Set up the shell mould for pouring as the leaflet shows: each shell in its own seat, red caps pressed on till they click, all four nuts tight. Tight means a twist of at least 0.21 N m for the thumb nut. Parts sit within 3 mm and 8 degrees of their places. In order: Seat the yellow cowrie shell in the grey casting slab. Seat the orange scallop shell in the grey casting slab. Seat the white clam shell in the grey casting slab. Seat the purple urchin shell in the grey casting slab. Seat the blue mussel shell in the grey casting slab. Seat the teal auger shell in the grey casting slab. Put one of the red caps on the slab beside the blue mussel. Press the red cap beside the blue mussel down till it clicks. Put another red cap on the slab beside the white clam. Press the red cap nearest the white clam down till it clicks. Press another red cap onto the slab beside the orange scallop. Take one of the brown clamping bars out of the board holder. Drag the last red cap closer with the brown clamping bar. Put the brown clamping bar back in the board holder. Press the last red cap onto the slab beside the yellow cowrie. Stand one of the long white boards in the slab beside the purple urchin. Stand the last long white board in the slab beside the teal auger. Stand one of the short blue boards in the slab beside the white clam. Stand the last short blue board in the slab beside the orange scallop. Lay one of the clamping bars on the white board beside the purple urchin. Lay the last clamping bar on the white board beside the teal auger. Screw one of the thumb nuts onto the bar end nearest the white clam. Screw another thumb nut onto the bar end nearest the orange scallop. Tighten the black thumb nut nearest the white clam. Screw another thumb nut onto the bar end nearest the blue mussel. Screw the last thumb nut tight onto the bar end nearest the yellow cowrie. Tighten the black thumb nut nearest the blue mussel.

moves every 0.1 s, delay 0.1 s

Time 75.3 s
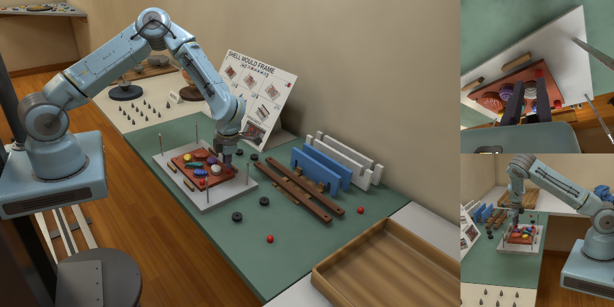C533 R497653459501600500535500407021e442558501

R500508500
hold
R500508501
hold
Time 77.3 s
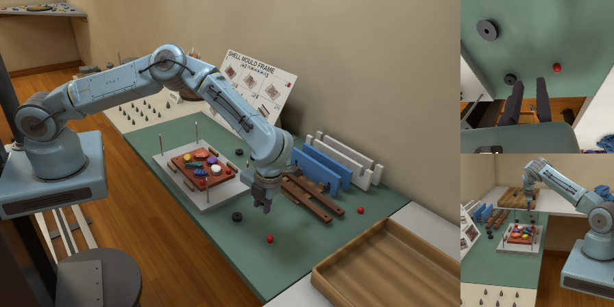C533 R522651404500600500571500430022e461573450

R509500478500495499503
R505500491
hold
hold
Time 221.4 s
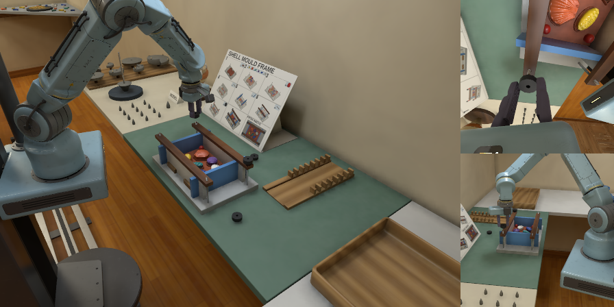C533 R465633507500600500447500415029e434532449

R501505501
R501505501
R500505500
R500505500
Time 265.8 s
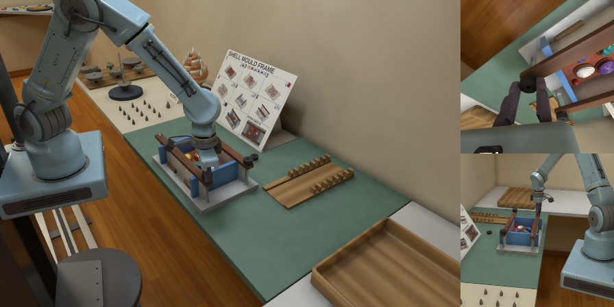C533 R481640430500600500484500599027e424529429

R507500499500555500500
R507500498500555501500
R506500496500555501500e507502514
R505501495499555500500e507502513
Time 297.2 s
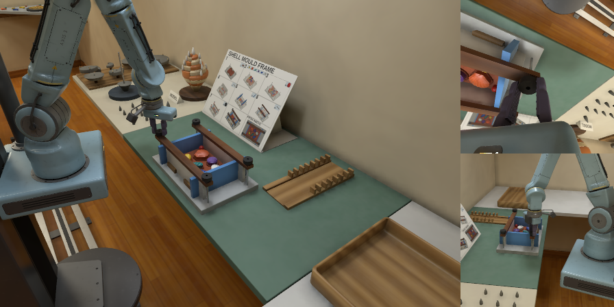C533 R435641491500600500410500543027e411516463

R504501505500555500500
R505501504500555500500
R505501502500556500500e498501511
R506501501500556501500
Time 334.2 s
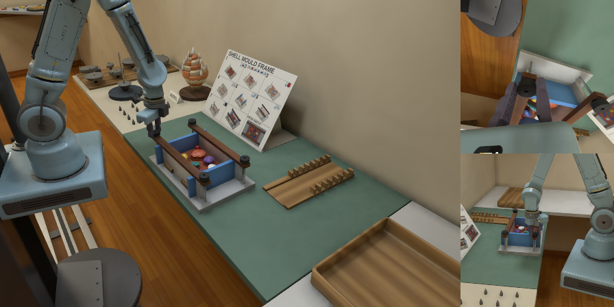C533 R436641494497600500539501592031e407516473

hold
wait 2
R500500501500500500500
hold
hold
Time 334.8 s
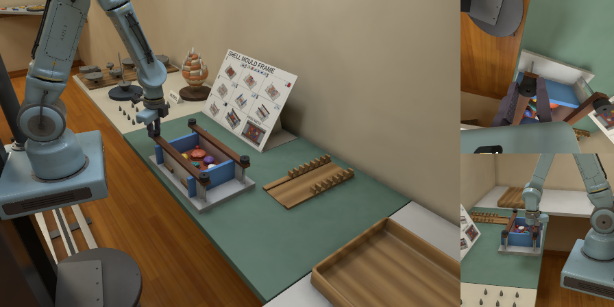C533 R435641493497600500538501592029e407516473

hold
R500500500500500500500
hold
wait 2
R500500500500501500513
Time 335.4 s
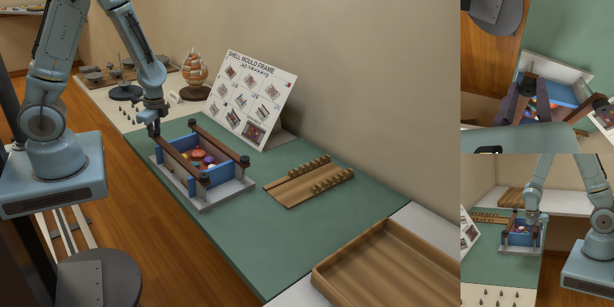C533 R435641493497600500537501593029e407516473

hold
hold
hold
hold
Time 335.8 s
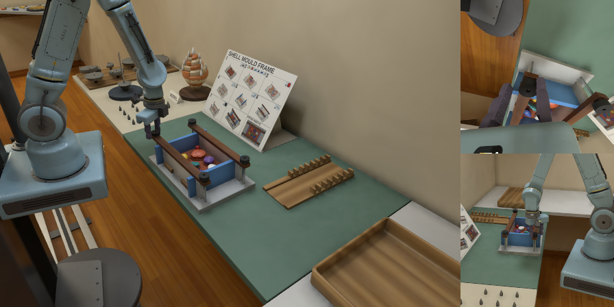C533 R435641493497600500538501592042e407516473

hold
R504499504500498498500
R508498508500492497500
R503499507501474497500
R495500503501456499500
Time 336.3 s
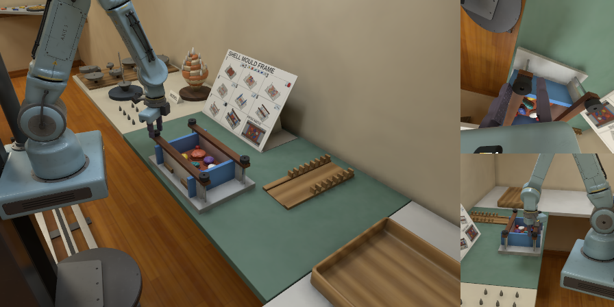C533 R437641495500600500528500596042e407516474

R491500499500448499500
R492500498500446499500
R492500496500446500500
R493500494500446500500
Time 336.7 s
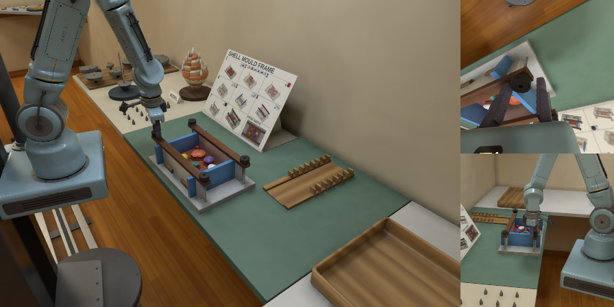C533 R434641495501600501452500588042e408516470

R494500493500446500500
R495500492500447500500
R497500491500446499500
R499500491500447499496e506502480
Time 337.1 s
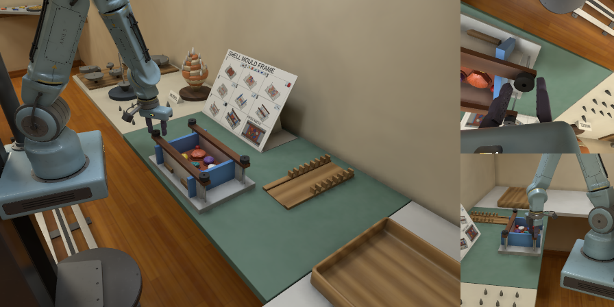C533 R431641492500600501403500525042e410516464

R501500491499446500500
R503500491499446500500
R505500493500447500500
R508500494500450500500
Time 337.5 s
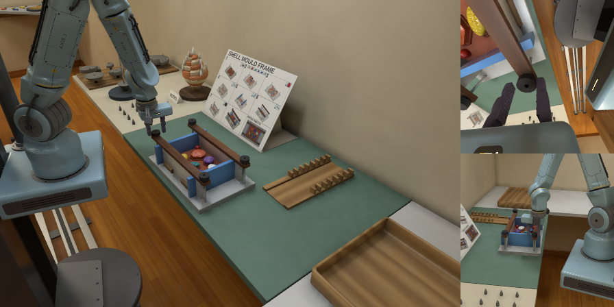C533 R431641488500600500416500446038e412517455

R507500496500469500500
R503500500501489500500
hold
hold
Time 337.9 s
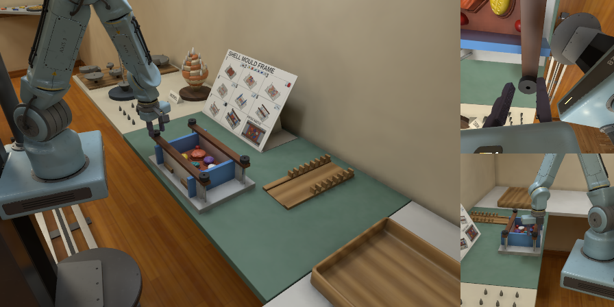C533 R433641487500600501442501418038e415518449

R501500501500501500462
hold
hold
hold
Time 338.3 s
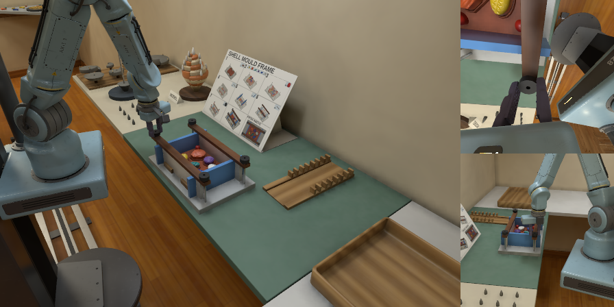C533 R433641487500600500442500418027e415518449

hold
hold
R500500502500513500500
R499500503500524500500
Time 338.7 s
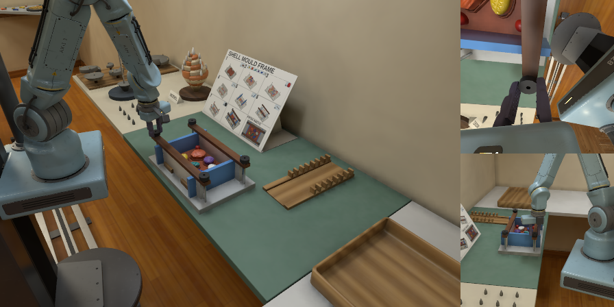C533 R433641487500600500441500420027e415519449

R498500503500528500500
R498500504500529500500
R499500504500529500500
R499500504500529500500
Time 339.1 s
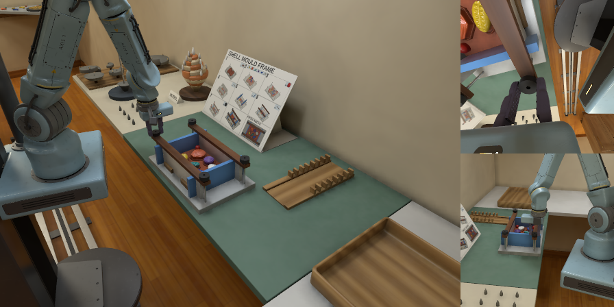C533 R432641488500600500413500450027e413517453

R499500504500528500500
R500500504500528500500
R500500505500528500500
R500500505500529500500
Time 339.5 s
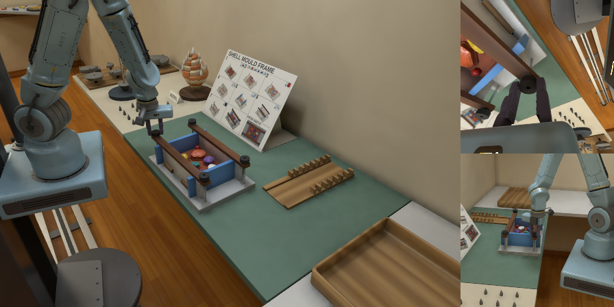C533 R432641489500600500401500489027e411516458

R501500505500529500500
R501500505500528500500
R502500505500528500500
R502500505500529500500
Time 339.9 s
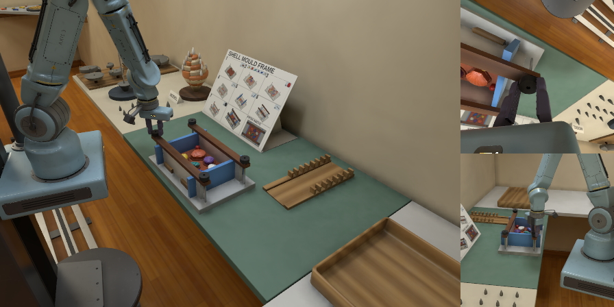C533 R432641490500600500405500531027e410516462

R502500504500528500500
R502500504500528500500
R503500504500528500500
R503500504500528500500
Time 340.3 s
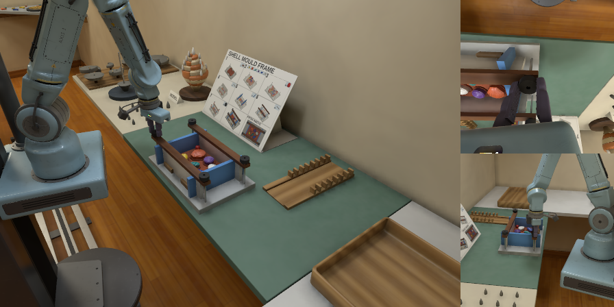C533 R433641492500600500426500567027e408515465

R503500504500529500500
R503500503500527500500
R503500503501517500500
hold
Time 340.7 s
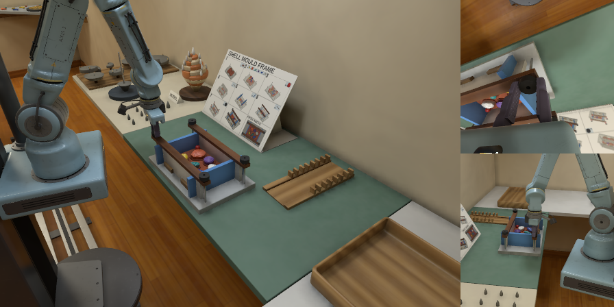C533 R434641492500600500457500590027e407515468

R501500502
hold
R501500502500502500500
R502500502500512500500
R503500502501522500500
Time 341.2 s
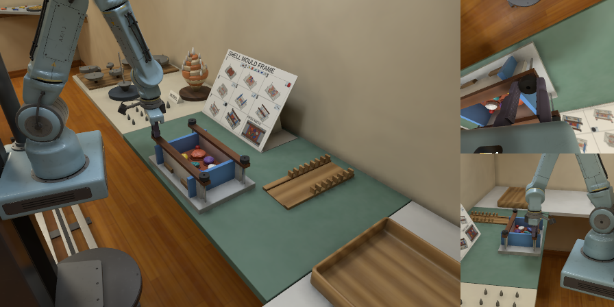C533 R434641492500600500460500591027e407515469

R503500501501527500500
R503500501500528500500
R503500501500529500500
R503500501501528500500
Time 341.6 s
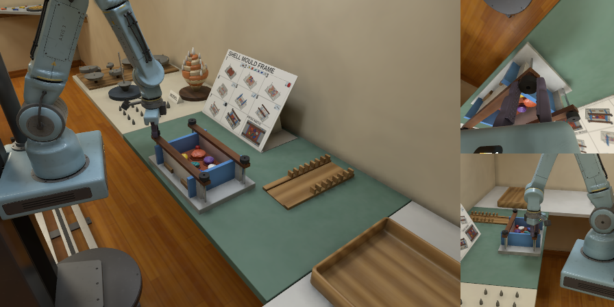C533 R435641493500600500495500600027e407515471

R503500500501528500500
R503500500500528500500e500500502
R503500499500528500500
R502500499500527500500
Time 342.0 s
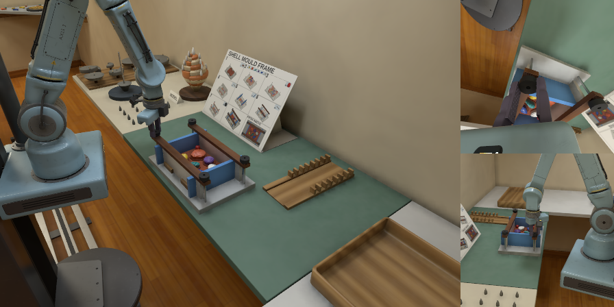C533 R436641492500600500537500593027e406516473

R502500499500520500500
R501500500501513500500
R500500500500497500500
hold
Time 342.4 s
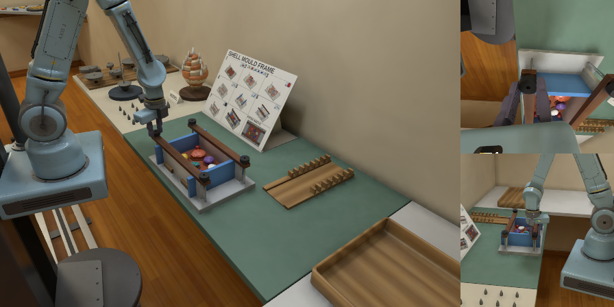C533 R437641492501600500562499578027e406516475

hold
hold
hold
R500500500500504500500
R501500500500508500500
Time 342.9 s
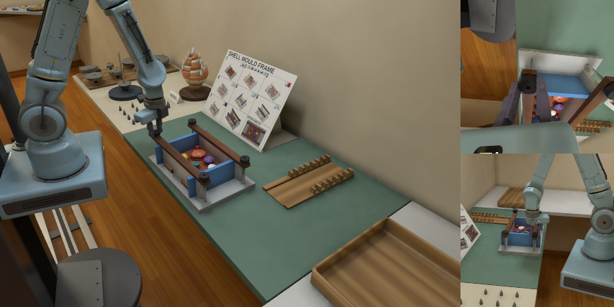C533 R437641492500600500558500582027e406516474

R500500500500507500500
R500500500
hold
hold
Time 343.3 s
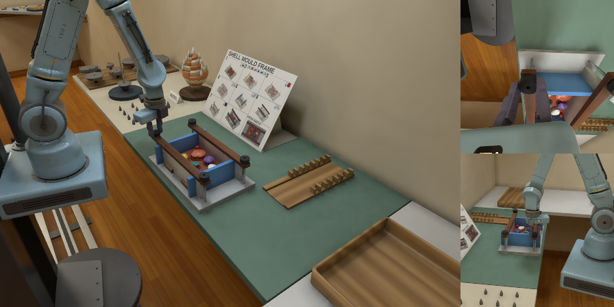C533 R437641492501600500563499578027e406516475

R500500500500507500500
R501500499500513500500
R501500499500515500500
R501500499500514500500
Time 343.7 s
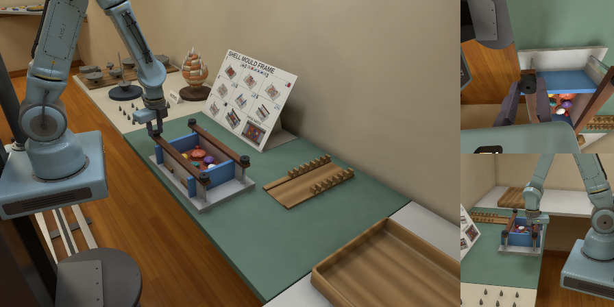C533 R438641492501600500571499570027e405516475

R500500499500509500500
R500500500
hold
hold
R500500500500502500510
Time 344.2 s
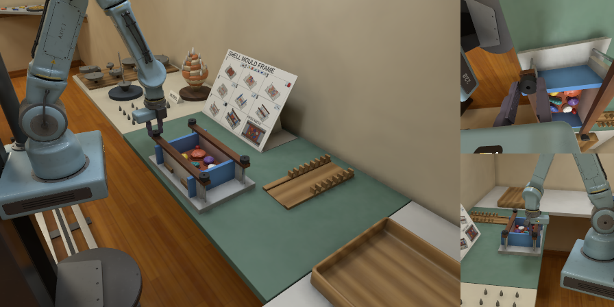C533 R438641491501600500578499563027e405516476

R500500500500502500509
hold
hold
R500494500
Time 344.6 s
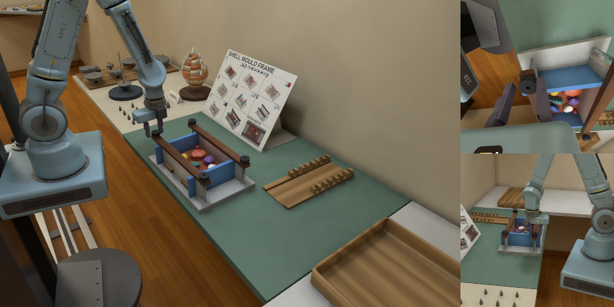C533 R438641492501600500579499562036e405516476

R501483501
R504480497500495500500
R508488490500486500500
R513497480500475500500
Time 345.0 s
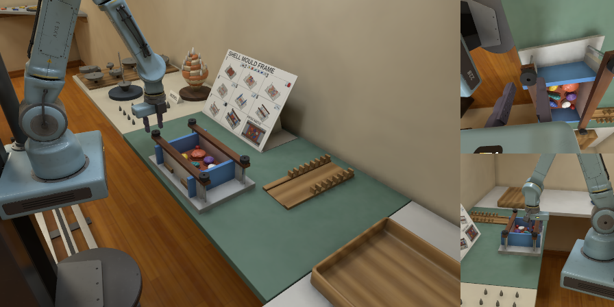C533 R438635491501600500577499564036e401513473

R516500470500464500500
R517500464500459500500
R519500464500458500500
R519500465500457500500
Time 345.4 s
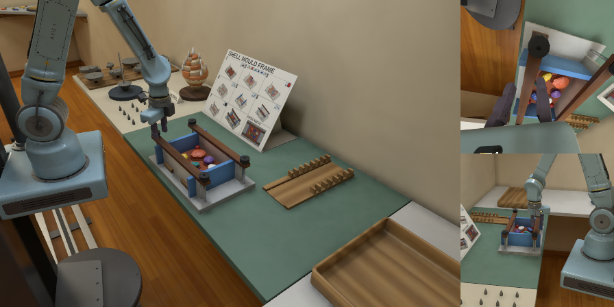C533 R445634479500600500538499593036e404513465

R520500465500457500500
R520500465500457500500
R520500465500456500500
R521499464500456499500e509507467
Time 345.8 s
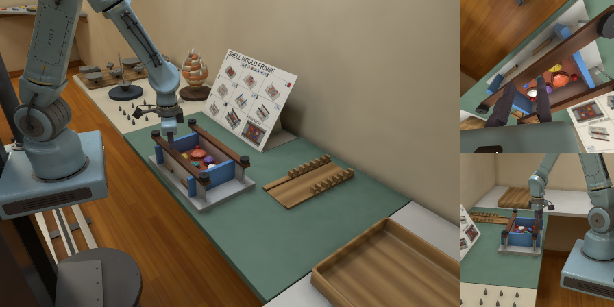C533 R454634464500600500474499597036e409515453

R521500464500456499500e508508466
R521500463500456500500e507509467
R521500464500455500500e506511466
R521500463500455500500
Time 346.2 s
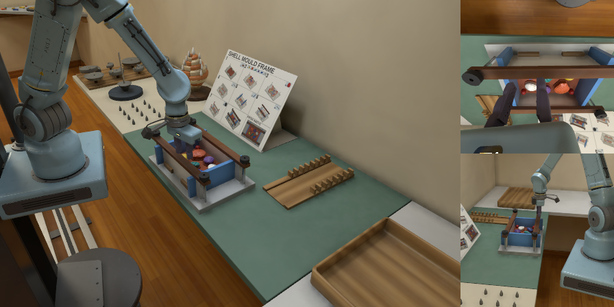C533 R463634448500600500420500560036e413519438

R521500463500455500500
R521499465500456500500
R516499472500465499500
R511500479500476499500
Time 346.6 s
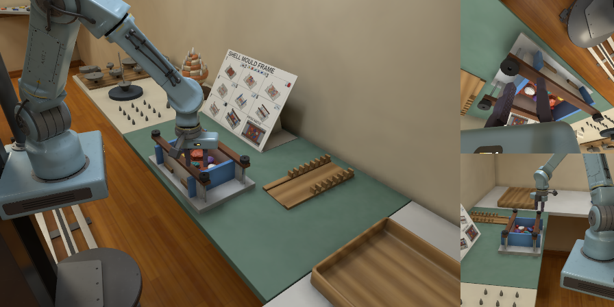C533 R472634432499600500400499496036e415524423

R506500490500487500500
R503500497
hold
hold
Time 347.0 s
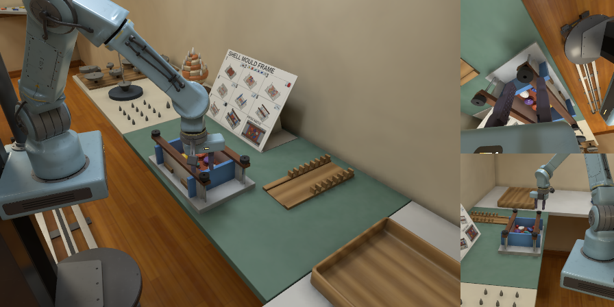C533 R475634426500600500404500473036e415527418

R501503499
R503506498
R503510499
R501512500
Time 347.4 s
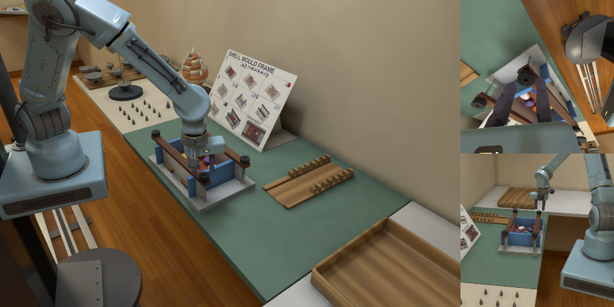C533 R476636426500600500404500473036e416528418

R501510501500499500500
R503506501501498500500
hold
R501501500
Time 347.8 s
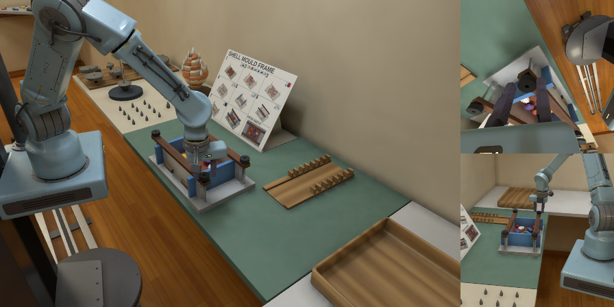C533 R477640426500600500404500472036e419530417

R500500500
R500500500500500500464
hold
hold
hold
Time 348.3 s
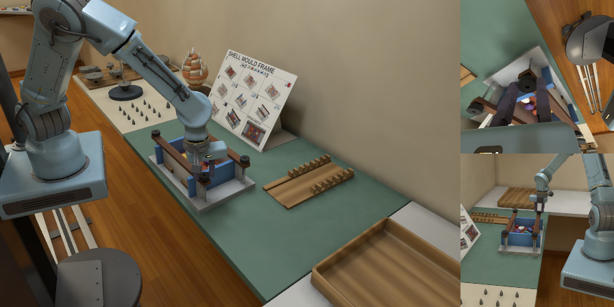C533 R477640426500600500404500471029e419530417

hold
hold
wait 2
R498500502499523500500
R498500505499546500500
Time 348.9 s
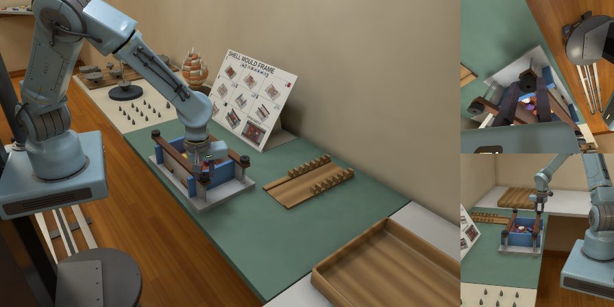C533 R477640426500600500404500471028e419530417

R499500507500555500500
R501501507500558500500
R502501507500558501500
R504501506500558501500
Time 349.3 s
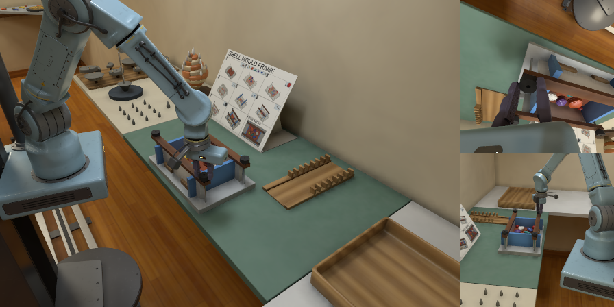C533 R477640429500600500411500546028e421528426

R505501505500558501500
R506501503500557501500
R506501502500552501500
R505501500500545501500
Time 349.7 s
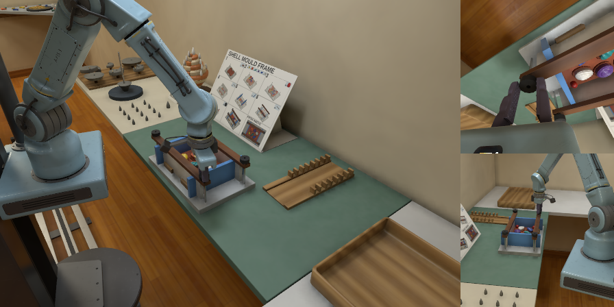C533 R479640431500600500478500597028e425527435

R504501499500537500500
R504501499500531500500e505502506
R503501499500528501500
R503501498500528501500
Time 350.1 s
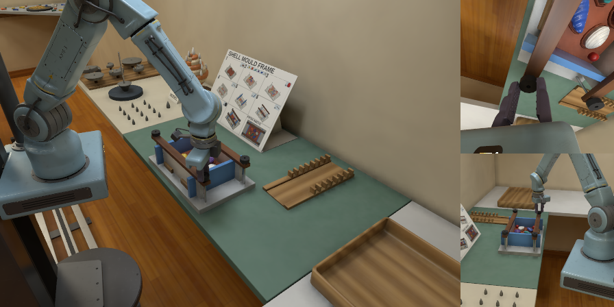C533 R481640431500600500535500594028e427527440

R503501498500527500500
R502501497500527500500
R502502497500528501500
R502502497500528501500
